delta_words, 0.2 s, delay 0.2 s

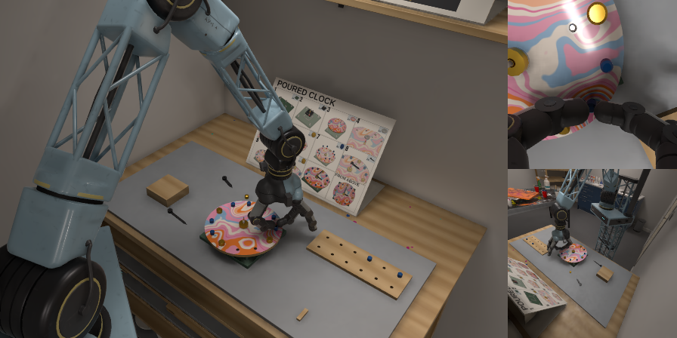R 79 854 901, 0 100 0, 93 0 36, 4, tips 0 -15 159, 30 96 176, 0 12 160, -30 94 176. Camera 1778, 1 59 80, 100 -2 0

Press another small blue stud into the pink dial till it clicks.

R down 9 close 4t500513492i500500500m500481488r500500500
